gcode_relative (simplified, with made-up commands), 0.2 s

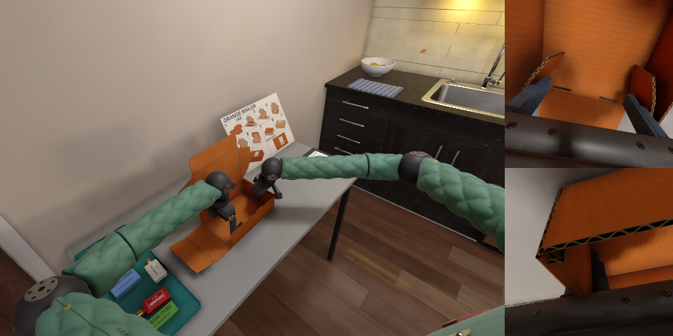R 892 -8 22, 36 16 -92, -41 91 -1, 9. L 790 193 52, 7 4 -100, -91 -41 -8, 110. Base. Camera 130 330 816, 73 -31 -61, -41 -91 -4

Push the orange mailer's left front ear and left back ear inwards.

T1 G91 G1 X0.0 Y0.0 Z0.0 A0.0 B0.0 C0.0 S0.0
T2 G91 G1 X10.1 Y-15.8 Z0.6 A0.0 B0.0 C0.0 S110.0
